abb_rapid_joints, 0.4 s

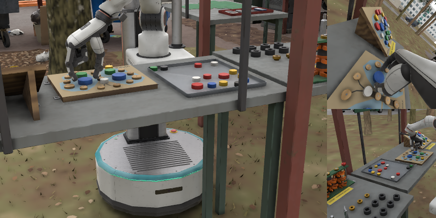R joints 25 31 79 -57 65 62, 653 -389 51, 0 0 -100, 9 -100 0, 32, tips 21 31 177, 21 105 178, 9 64 89, -14 60 79, -31 59 72. Torso joints 397. Camera 2175 -516 483, -90 24 -35, 26 97 -1
MoveAbsJ [24.7,31.1,79.5,-57.1,65.2,61.5], vmax, fine, tool0;
g_MoveTo 32.0;
Set_thumb [21.2,31.1,176.5];
Set_index [21.3,105.0,177.9];
Set_middle [9.3,64.0,88.8];
Set_ring [-14.0,60.5,79.4];
Set_little [-30.9,59.4,72.5];
Set_torso [397.0];

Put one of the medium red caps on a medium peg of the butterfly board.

MoveAbsJ [19.1,27.6,81.4,-56.7,66.4,59.6], vmax, fine, tool0;
g_MoveTo 23.5;
Set_thumb [22.1,37.6,175.5];
Set_index [22.3,99.5,176.9];
Set_middle [9.0,62.0,102.2];
Set_ring [-13.8,57.3,90.4];
Set_little [-29.8,55.6,82.2];
